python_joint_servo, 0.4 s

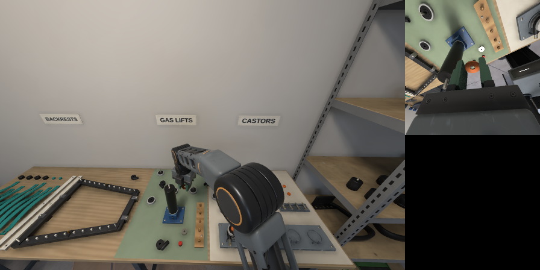R joints -32 25 91 0 64 55, 471 261 242, 1 0 -100, -38 -92 -1, 27. Torso joints 512. Base. Camera 31 168 766, 87 2 -49, 2 -100 0
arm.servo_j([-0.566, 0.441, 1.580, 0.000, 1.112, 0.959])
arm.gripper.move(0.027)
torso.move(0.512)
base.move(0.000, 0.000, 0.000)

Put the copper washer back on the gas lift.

arm.servo_j([-0.674, 0.518, 1.336, 0.002, 1.278, 1.066])
arm.gripper.move(0.000)
